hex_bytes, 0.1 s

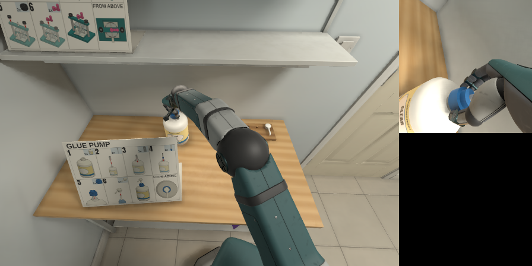R -126 586 613, 12 97 19, -65 -7 76, 43, tips 15 15 124, 21 74 125, 4 73 126. Base. Head 34 50. Camera 779, 0 77 64, 100 0 0

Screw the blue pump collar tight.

7F28018038139599E8BB88038277FE8007CB7FF8027DE803800800800800800
